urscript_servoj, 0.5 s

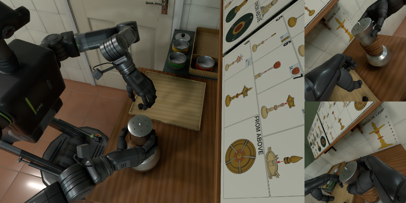R joints 96 59 -78 110 -82 21 -105, 542 -83 234, -2 97 -26, 100 2 0, 65, tips 15 7 124, 21 87 125, 4 87 125, -13 87 121, -27 90 109. L joints 103 31 -66 109 72 -92 54, 494 56 187, 0 0 -100, -94 35 0, 43, tips 15 -18 124, 21 -76 125, 4 -76 125, -13 -77 122, -27 -79 109. Torso joints 194. Base. Camera 643 -343 760, -14 58 -80, 97 26 2
servoj([1.6747, 1.0369, -1.3692, 1.9248, -1.4290, 0.3715, -1.8356]) # right
rq_move(83) # right
set_thumb([0.015, 0.007, 0.124]) # right
set_index([0.021, 0.087, 0.125]) # right
set_middle([0.004, 0.087, 0.125]) # right
set_ring([-0.013, 0.087, 0.121]) # right
set_little([-0.027, 0.090, 0.109]) # right
servoj([1.8030, 0.5477, -1.1529, 1.9094, 1.2489, -1.6141, 0.9354]) # left
rq_move(142) # left
set_thumb([0.015, -0.018, 0.124]) # left
set_index([0.021, -0.076, 0.125]) # left
set_middle([0.004, -0.076, 0.125]) # left
set_ring([-0.013, -0.077, 0.122]) # left
set_little([-0.027, -0.079, 0.109]) # left
set_torso([0.194])
set_base([0.000, 0.000, 0.0000])

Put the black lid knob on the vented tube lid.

servoj([1.6742, 1.0343, -1.3716, 1.9252, -1.4362, 0.3704, -1.8296]) # right
rq_move(131) # right
set_thumb([0.017, 0.038, 0.120]) # right
set_index([0.021, 0.071, 0.124]) # right
set_middle([0.004, 0.079, 0.124]) # right
set_ring([-0.013, 0.082, 0.121]) # right
set_little([-0.028, 0.089, 0.109]) # right
servoj([1.5883, 0.8610, -1.1871, 2.1676, 1.1552, -1.4434, 0.8867]) # left
rq_move(139) # left
set_thumb([0.015, -0.017, 0.124]) # left
set_base([0.000, 0.000, -0.0001])
